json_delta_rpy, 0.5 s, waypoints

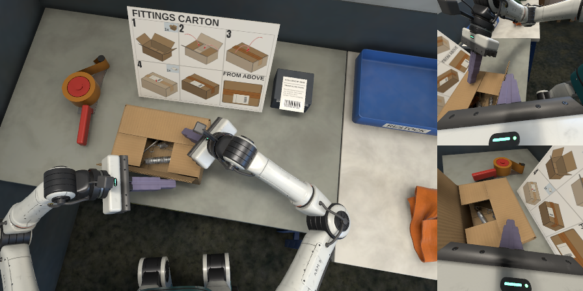R 559 -73 122, 45 51 -74, 75 -66 0, 0. L 404 -28 179, 5 -79 -61, -100 -7 0, 0. Base. Camera 268 -148 995, 27 -1 -96, -6 -100 0

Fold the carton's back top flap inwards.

{"right": {"position": {"x": 1.0, "y": -0.2, "z": -2.2}, "rotation": {"roll": -0.2, "pitch": 0.4, "yaw": 0.1}}, "left": {"position": {"x": 69.9, "y": -17.1, "z": -15.0}, "rotation": {"roll": 0.0, "pitch": -0.2, "yaw": 0.4}}, "base": {"forward": 0.2, "left": -0.1, "turn_left": 0.0}}
